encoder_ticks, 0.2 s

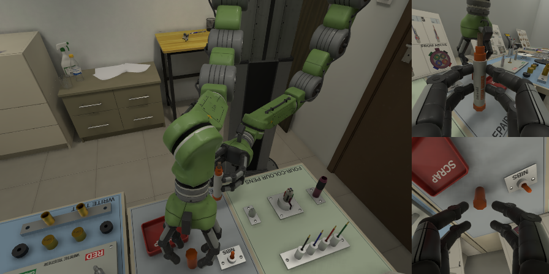R joints 18 34 30 42 145 110 52, 687 -393 76, 27 -8 -96, 27 96 0, 36, tips 19 -26 146, 18 26 147, -18 25 146, -18 -25 146. L joints -55 12 8 71 86 22 -7, 530 -308 99, 81 -59 0, -59 -81 0, 15, tips 19 14 146, 18 -17 146, -18 -16 146, -18 14 146. Torso joints 707. Base. Camera 903 -391 564, -76 10 -65, 14 99 0
2252,2437,2395,2530,3694,3302,2642,36,19,-26,146,18,26,147,-18,25,146,-18,-25,146,1418,2182,2142,2853,3029,2300,1964,15,19,14,146,18,-17,146,-18,-16,146,-18,14,146,707,0,0,2048

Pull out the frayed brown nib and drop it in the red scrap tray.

2246,2366,2503,2577,3623,3430,2579,36,19,-26,146,18,27,147,-18,26,146,-18,-26,146,1417,2182,2142,2853,3030,2300,1962,1,19,-15,130,18,27,116,-18,25,119,-18,-25,119,707,0,0,2048
